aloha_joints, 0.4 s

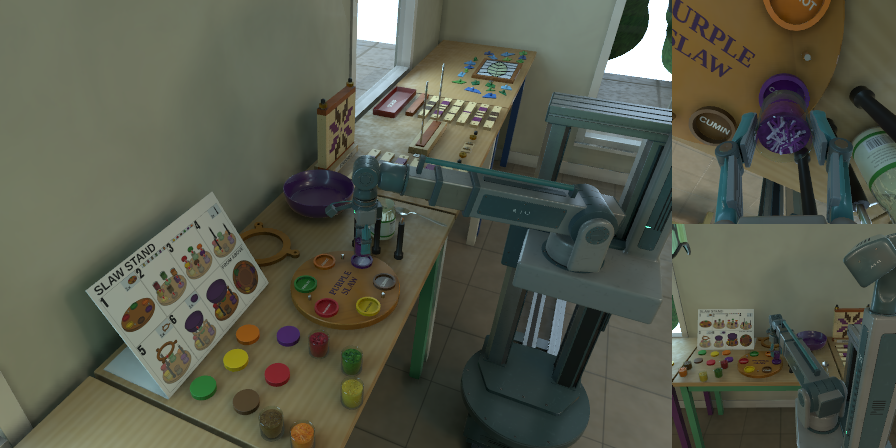R joints 69 100 71 53 0 -100 -16, 252 -539 90, 0 0 -100, -80 -59 0, 49. Torso joints 530. Base. Camera 1331 -120 971, -74 -35 -58, -43 91 0
[1.213, 1.738, 0.071, 0.053, 0.000, -1.738, -0.278, 0.51, 0.530, 0.000, 0.000, 0.000]

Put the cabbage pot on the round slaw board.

[1.212, 1.717, 0.070, 0.053, 0.002, -1.717, -0.275, 0.47, 0.530, 0.000, 0.000, 0.000]
